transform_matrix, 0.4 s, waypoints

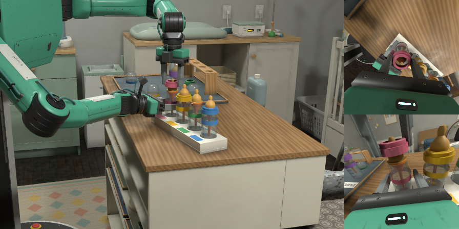R 564 208 916, 66 74 -13, 75 -66 -1, 64. L 558 202 999, 0 0 -100, 98 -18 0, 53. Base. Camera 1117 -1316 1385, -33 90 -30, 94 35 1
right matrix: 0.093 0.747 0.658 0.564 0.096 -0.665 0.741 0.208 0.991 -0.006 -0.133 0.916; gripper: 0.064
left matrix: 0.184 0.983 0.001 0.558 0.983 -0.184 0.002 0.202 0.002 0.001 -1.000 0.999; gripper: 0.053
base: 0.000 0.000 0.000

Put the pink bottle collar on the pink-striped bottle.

right matrix: 0.093 0.747 0.658 0.563 0.095 -0.665 0.741 0.207 0.991 -0.006 -0.133 0.916
left matrix: 0.185 0.983 0.004 0.558 0.983 -0.185 0.001 0.202 0.002 0.003 -1.000 0.977; gripper: 0.048
